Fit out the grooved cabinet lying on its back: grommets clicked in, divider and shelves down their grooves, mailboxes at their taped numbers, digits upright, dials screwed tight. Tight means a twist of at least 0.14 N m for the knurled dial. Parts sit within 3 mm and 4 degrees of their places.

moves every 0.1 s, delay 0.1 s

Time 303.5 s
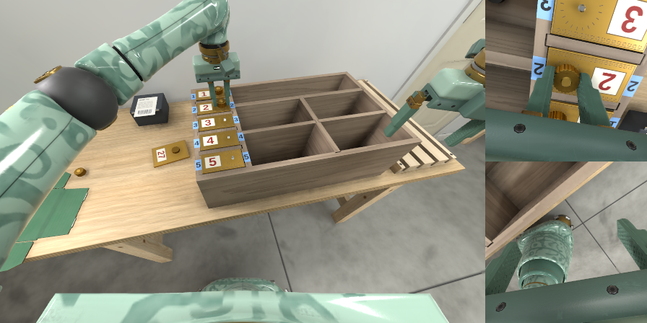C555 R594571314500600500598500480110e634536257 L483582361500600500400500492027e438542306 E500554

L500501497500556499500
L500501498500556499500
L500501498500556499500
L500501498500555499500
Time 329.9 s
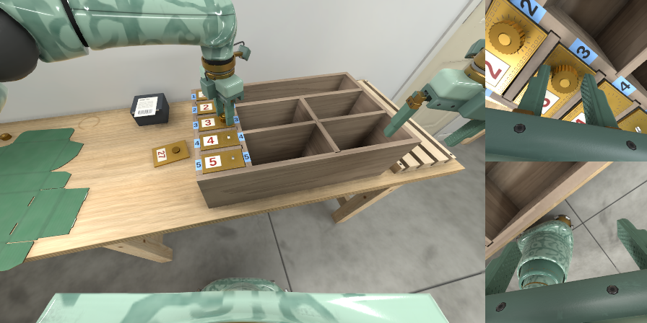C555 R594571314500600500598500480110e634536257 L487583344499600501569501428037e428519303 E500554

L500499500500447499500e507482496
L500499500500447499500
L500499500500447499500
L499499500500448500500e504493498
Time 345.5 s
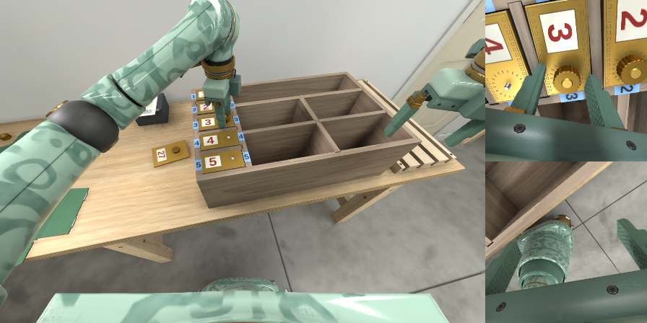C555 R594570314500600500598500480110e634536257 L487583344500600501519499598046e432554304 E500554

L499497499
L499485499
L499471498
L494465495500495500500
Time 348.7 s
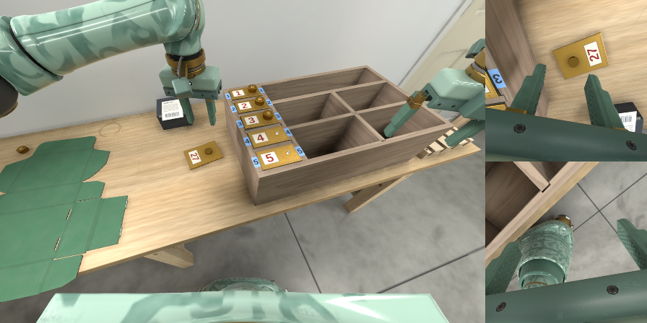C555 R594571314500600500598500480110e634536257 L473577334500600500401500513046e410531300 E500554

B498565481
B497564481
B497561482
B497557483
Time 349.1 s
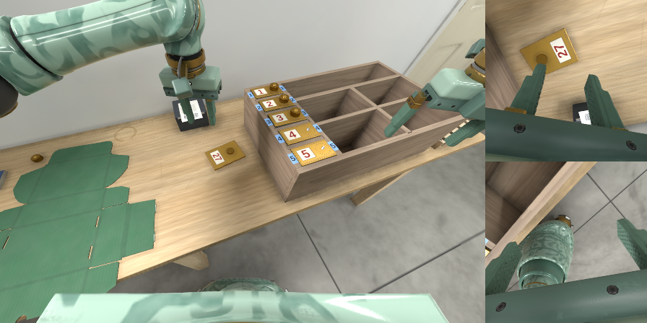C555 R594570314500600500598500480110e634536257 L474577334500600500401500513046e411531300 E500554

B497552485
B498547486
B498540488
B498532490
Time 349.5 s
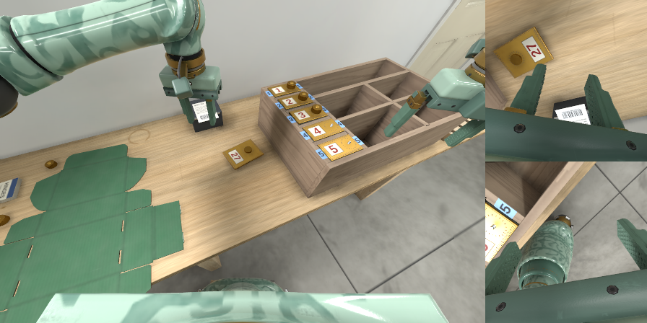C555 R594570314500600500598500480110e636536258 L474577334500600500401500513046e413531300 E500554

B499525493
B500516496
B500507498
hold
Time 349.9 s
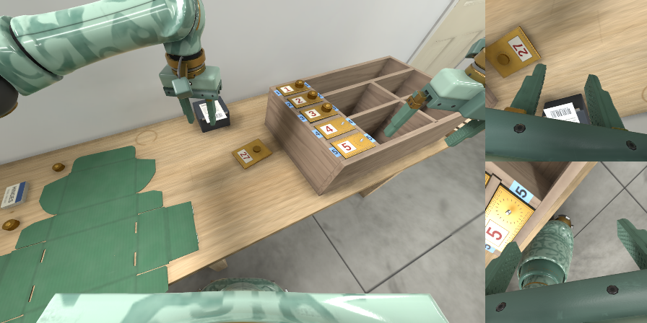C555 R594570314500600500598500480110e635536257 L474577334500600500401500513046e412531300 E500554

hold
hold
hold
hold
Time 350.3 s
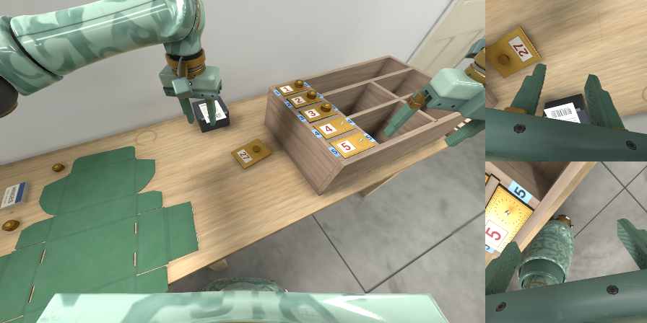C555 R594570314500600500598500480110e634536257 L473577334500600500401500513046e411531300 E500554

hold
L486502499500491500500
L471506499500481500500
L459508499500474500500
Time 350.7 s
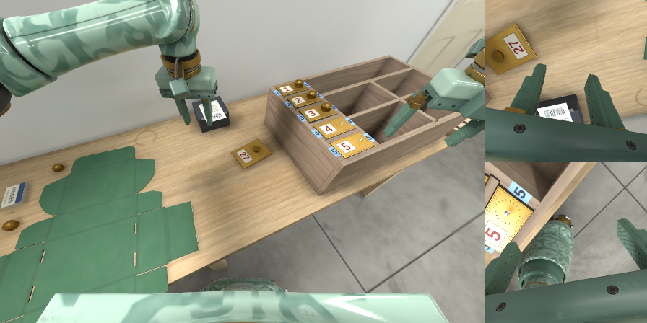C555 R594571314500600500598500480110e634536257 L467578334500600500400500500046e405531298 E500554

L452509499500470500500
L449510499500468500500
L449510499500467500500
L448511499499467501500
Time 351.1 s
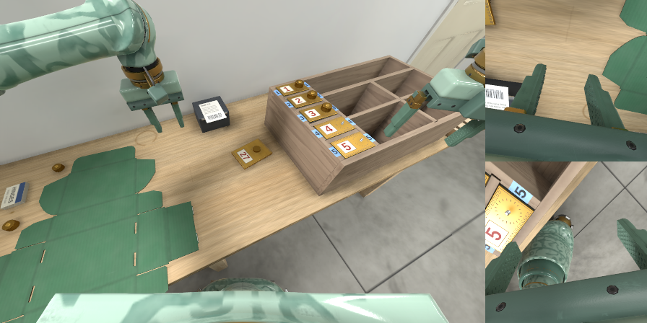C555 R594570314500600500598500480110e634536257 L449582333501600500408501460046e394532291 E500554

L449510499499467501500
L449510498500467501500
L448510499500467500500
L449511499500467500500
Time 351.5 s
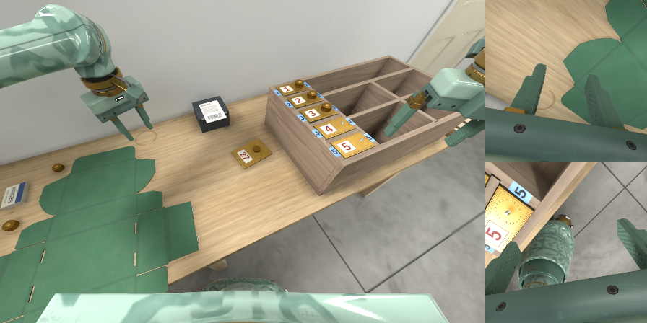C555 R594570314500600500598500480110e634536257 L427586332500600500439500421046e381533280 E500554

L448511499500467501500
L449510498500468501500
L449510498500467500500
L449510499500467500500
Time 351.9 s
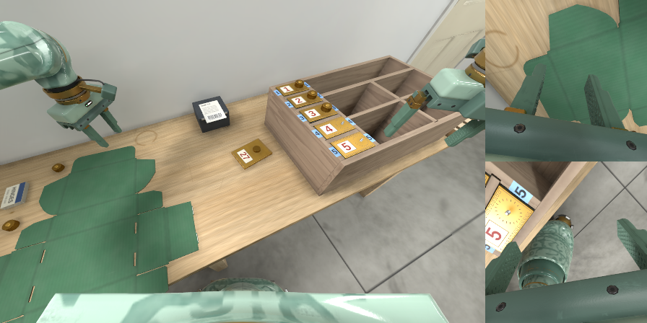C555 R594570314500600500598500480110e634536257 L402592332500600500490500400046e372536266 E500554

L449511499500467501500
L449511499500467501500
L449510499500467500500
L449510498500467500500
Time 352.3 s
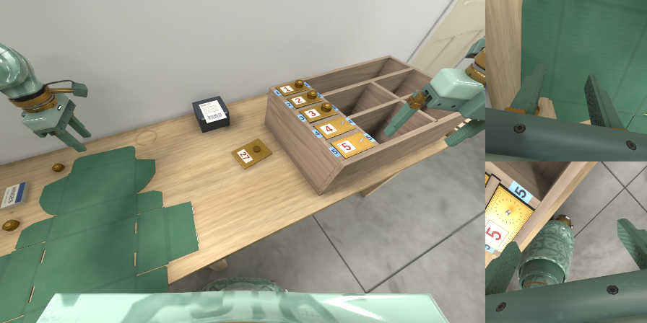C555 R594570314500600500598500480110e634536257 L383596331500600500533500406046e369537261 E500554

L449510498500468501500e498499496
L448510499500468501500
L450510500501468501500
L452511499500468500500
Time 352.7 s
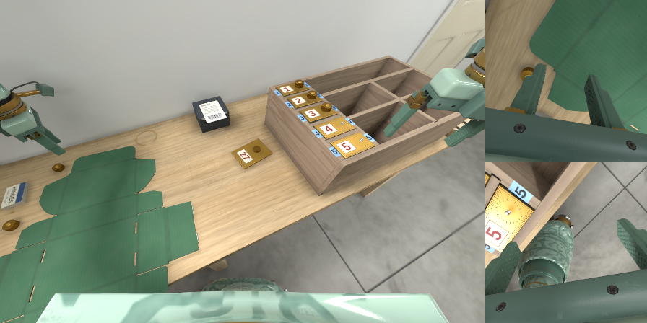C555 R594571314500600500598500480110e634536257 L361601331500600500574499433046e369538260 E500554

L455509499500471500500
L465506500500477501500
L475505499500484501500
L488502500501492501500
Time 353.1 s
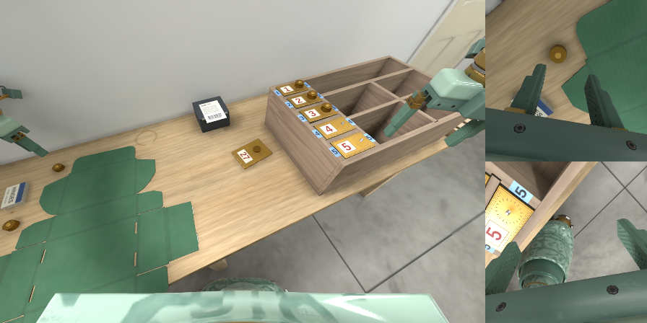C555 R594571314500600500598500480110e634536257 L342605330501600499595499469046e371540265 E500554

hold
hold
L501500500500500500500
L500500500
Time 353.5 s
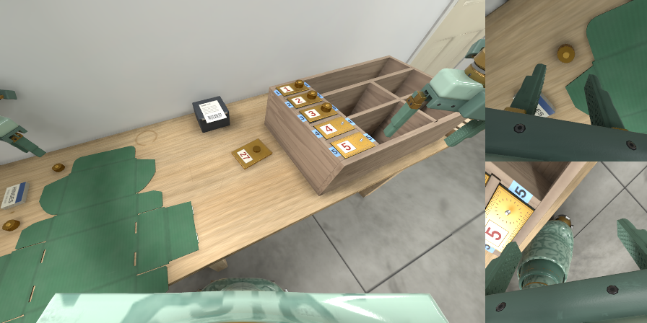C555 R594571314500600500598500480110e634536257 L342605330500600500596500471046e371540265 E500554

hold
L500501500
L500512499
L500524499
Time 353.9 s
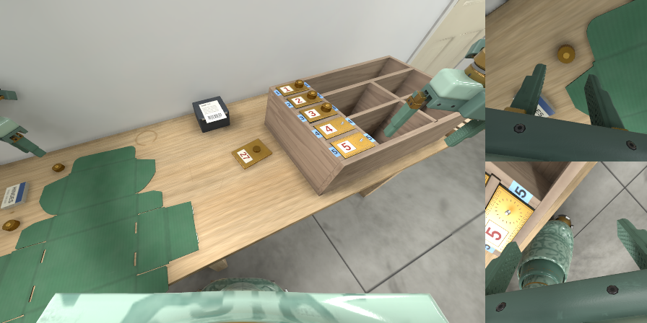C555 R594571314500600500598500480110e634536257 L341606330500600500596500471046e371540265 E500554

L500530498
L500530498
L500525499
L500521499
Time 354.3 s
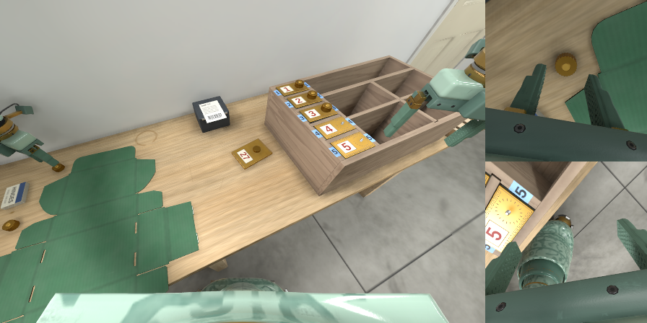C555 R594570314500600500598500480110e634536257 L341618329500600500596500471046e373545267 E500554

L500518499
L500516499
L500509500
hold
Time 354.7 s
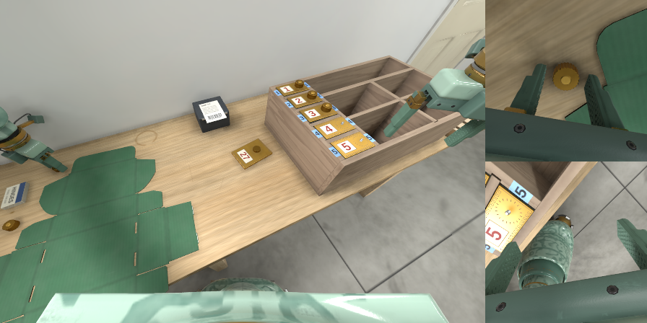C555 R594571314500600500598500480110e634536257 L341626329500600500596500471046e375550269 E500554

hold
L500499499500500500460
L500499499500500500460
L500499500500500500460
hold
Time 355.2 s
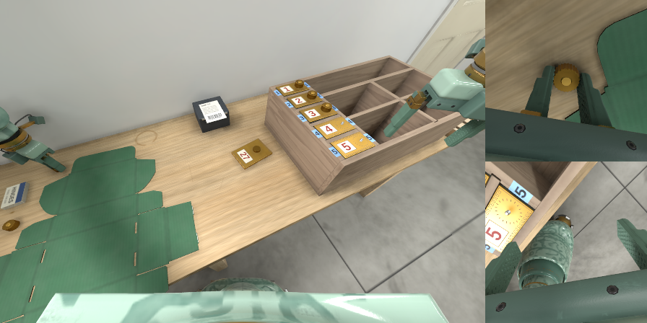C555 R594571314500600500598500480110e634536257 L341626329500600500596500471027e375550269 E500554

L500497500
L501483499e495488495
L504468499
L510457497
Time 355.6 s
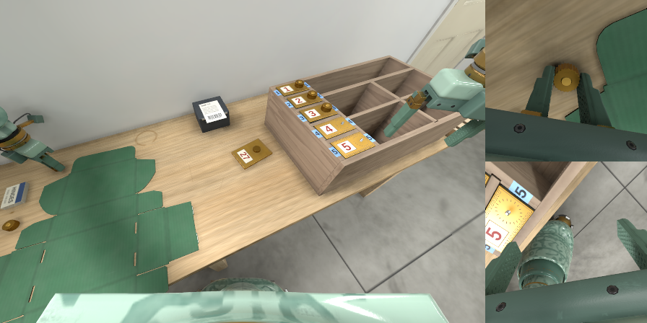C555 R594571314500600500598500480110e634536257 L342623329500600500596500471027e374548268 E500554

L515453496
L522453495
L528456495
L532459494
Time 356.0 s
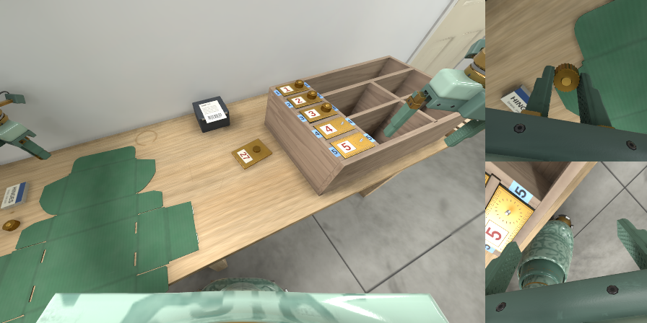C555 R594571314500600500598500480110e634536257 L348605328500600501596501471027e369539260 E500554

L533460493
L534460493
L533461493
L530465494
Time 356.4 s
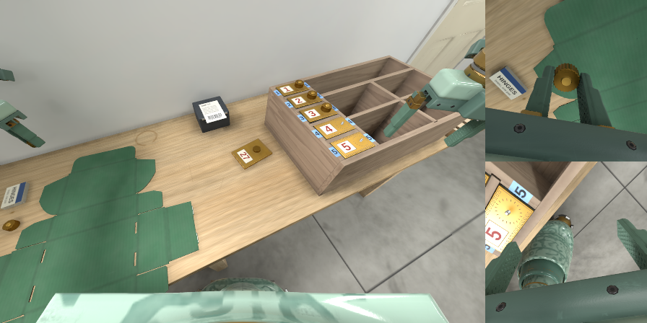C555 R594571314500600500598500480110e634536257 L362588326500600501596501471027e366535254 E500554

L525471495
L515484497
hold
L501499499
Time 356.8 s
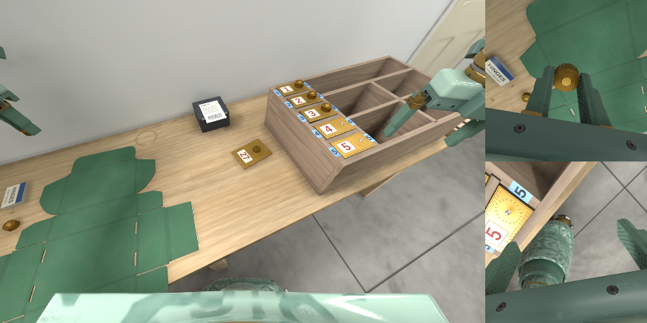C555 R594571314500600500598500480110e634536257 L372576324500600500596500471027e366532253 E500554

hold
B500500499
B500497492
L500500500 B501492477
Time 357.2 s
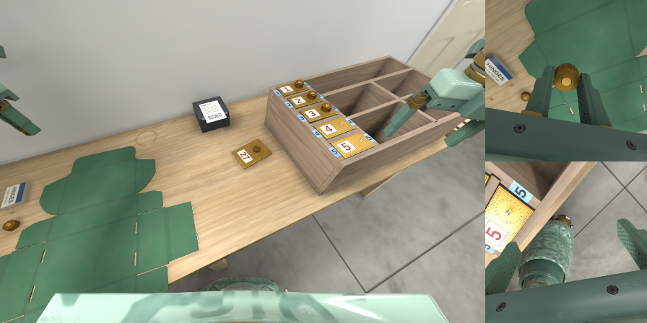C555 R594571314500600500598500480110e635536257 L372576324500600500596500471027e367532254 E500554

B502487461
B503482447
B503478438
B503476431
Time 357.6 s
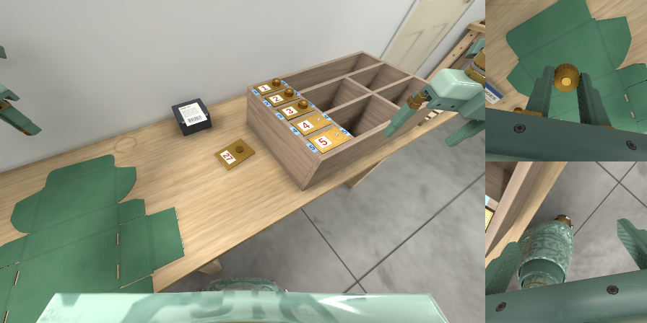C555 R594571314500600500598500480110e637536254 L372576324500600500596500471027e369532256 E500554

B502476430
B502477432
B502480440
B502484451
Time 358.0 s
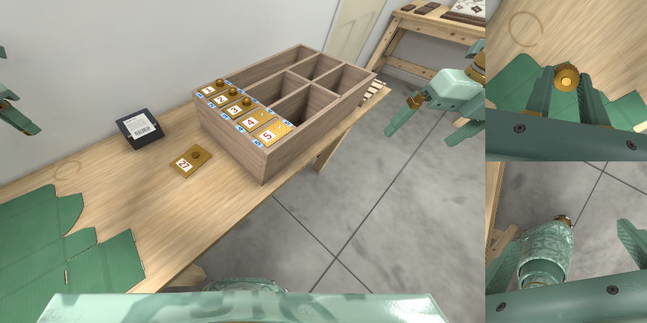C555 R594571314500600500598500480110e634536257 L372576324500600500596500471027e366532253 E500554

B502488465
B501493480
hold
hold
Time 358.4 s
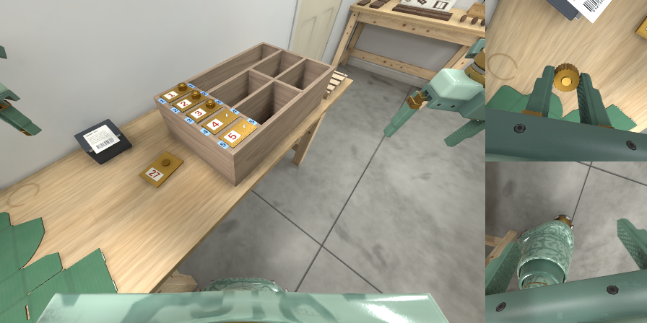C555 R594571314500600500598500480110e634536257 L372576324500600500596500471027e366532253 E500554

hold
hold
hold
hold
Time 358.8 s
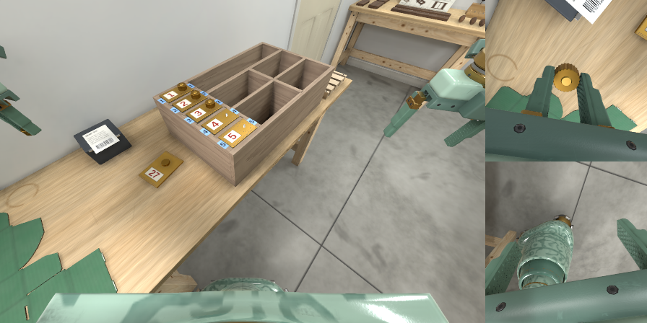C555 R594571314500600500598500480110e634536257 L372576324500600500596500471027e366532253 E500554

hold
hold
hold
L512499502500496500500
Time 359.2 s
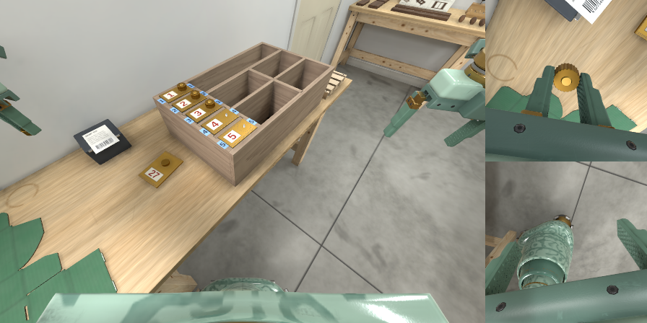C555 R594571314500600500598500480110e634536257 L372576324500600500596500471027e366532253 E500554

L524498505500491500500
L536497507500486500500
L545497509500483500500
L550497510500482500500
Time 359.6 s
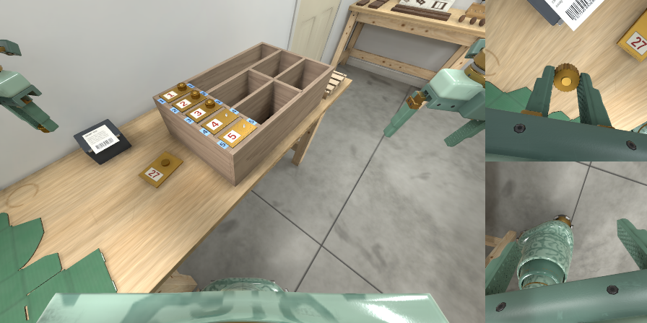C555 R594571314500600500598500480110e634536257 L384575326500600500599500486027e367531256 E500554

L551496510500481499500
L552496510500480499500
L552497510500480499500
L553497511500480499500
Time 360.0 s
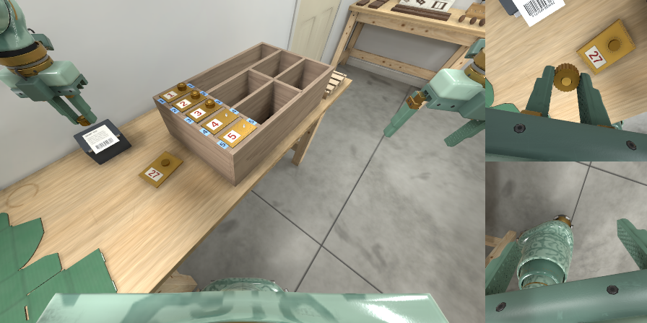C555 R594571314500600500598500480110e634536257 L406574331500600500599501515027e373527266 E500554

L552496511500480499500
L552496510500480500500
L552496510500480500500
L551497510501480499500
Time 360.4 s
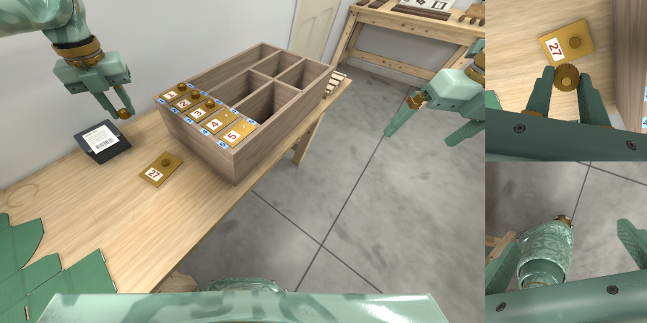C555 R594571314500600500598500480110e634536257 L428573336499600499590501543027e383521278 E500554

L552497510501480499500
L552496511500480500500
L552496511500480500500
L552497510501481499500
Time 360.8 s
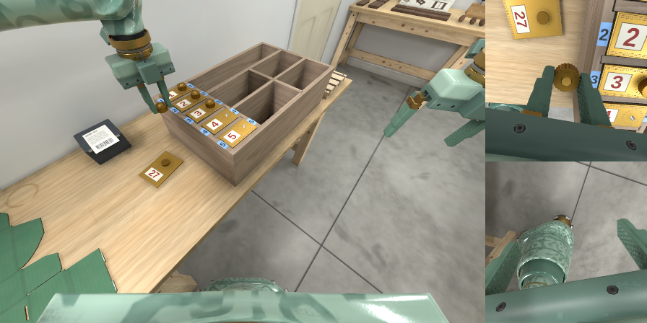C555 R594571314500600500598500480110e634536257 L450572341499600499573501568027e397515290 E500554

L552497510501481499500
L551496510500480500500
L550497510500480500500
L547501510501480499500
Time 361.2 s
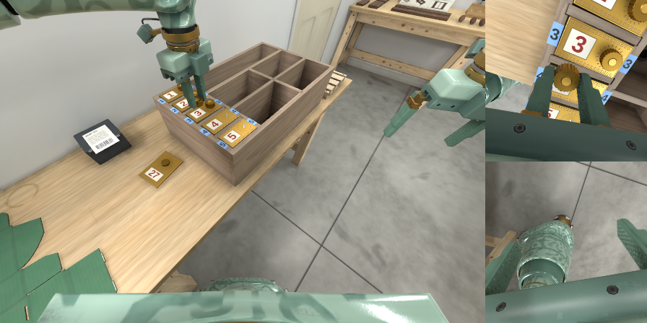C555 R594571314500600500598500480110e634536257 L472571346499600499550501587027e417511298 E500554

L540507508501481499500
L524514505500484499500
L510518502500489500500
L501513501501495500500
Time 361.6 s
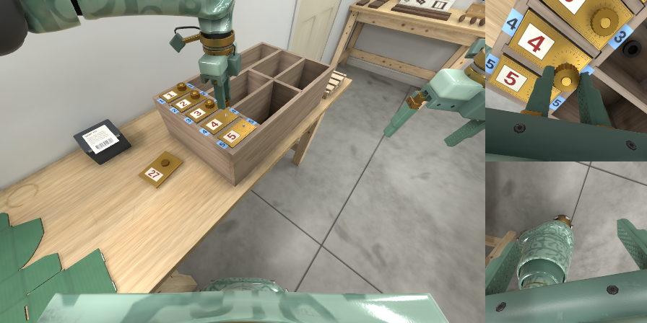C555 R594571314500600500598500480110e634536257 L487575349500600499526501597027e433512302 E500554

hold
hold
L500499499500500500500
L500500499500497500500
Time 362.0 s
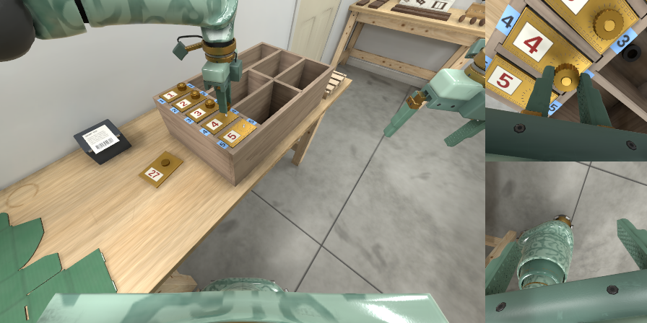C555 R594571314500600500598500480110e634536257 L487577349500600500524500597027e434513302 E500554

L500503499500485500500
Re500499500 L501505498500473500500e506490497
L501506497500472500500e514480494
L501506498500478500500e519476491
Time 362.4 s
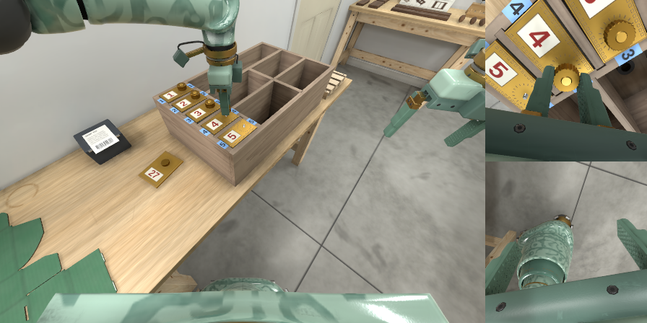C555 R594571314500600500598500480110e634536257 L487579349500600500497500600027e435511301 E500554

L500504500501487500500e515483493
L499503500
L499503500
L499504499500504500500
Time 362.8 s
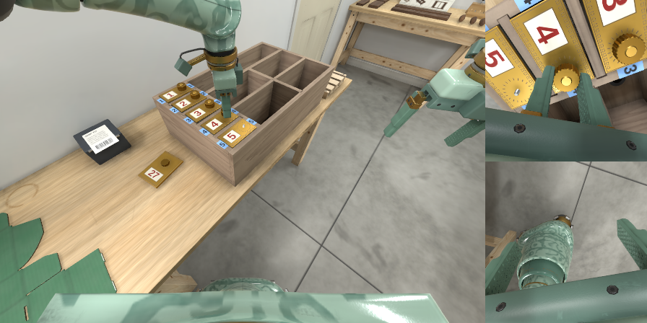C555 R594571314500600500598500480110e634536257 L487581349500600501481499598027e440504299 E500554

L500503499500522500500e491513506
L500501499500542501500
L499501499500551500500
L499501499500553500500
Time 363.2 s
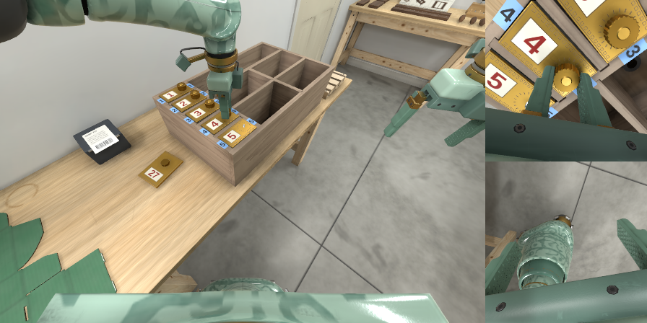C555 R594570314500600500598500480110e634536257 L487582349499600501522499598027e438508300 E500554

L499501499500553500500
L499501499500553500500
L499501499500553500500
L499501500500553500500
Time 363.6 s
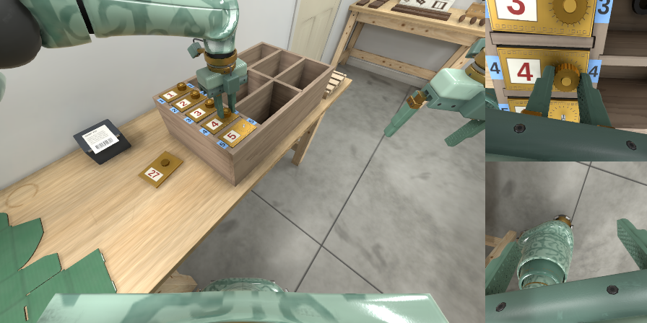C555 R594570314500600500598500480110e634536257 L487582349500600501584500554027e433515303 E500554

L499501500500553500500
L499501500500553500500
L499501500500554500500
L500501500500553500500
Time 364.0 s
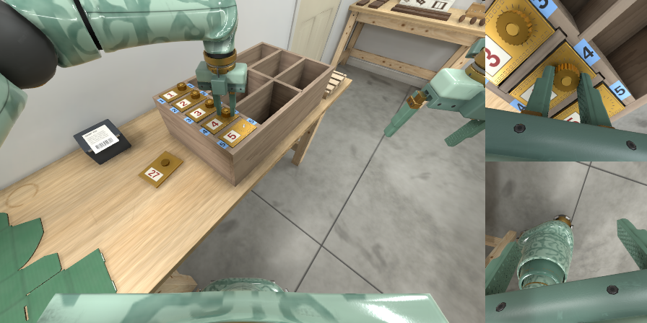C555 R594570314500600500598500480110e634536257 L487582349500600500595500469027e430524304 E500554

L500501500500553500500
L500501500501553500500
L500501500501553500500
L500501500500553500500
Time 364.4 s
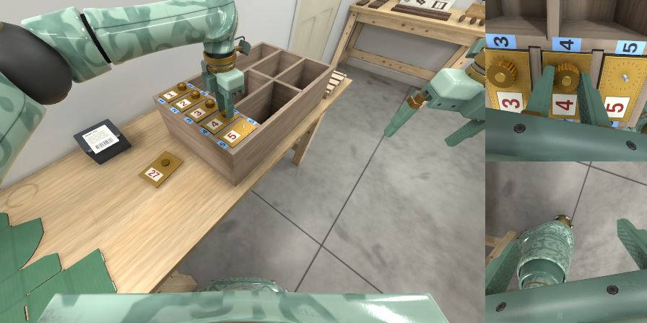C555 R594570314500600500598500480110e634536257 L487582349500600501555501416027e430529305 E500554

L500501500500553500500
L501501499501553500500
L501501499501553500500
L501501499500554500500
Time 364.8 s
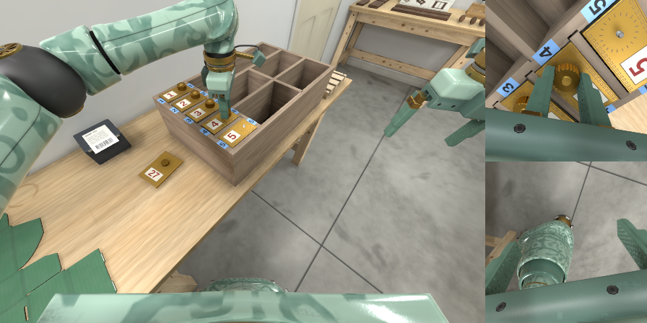C555 R594570314500600500598500480110e634536257 L487582349499600501470500404027e431536306 E500554

L501501499500553499500
L501501499500553499500e502511500
L501501498500553499500
L501501498500553499500
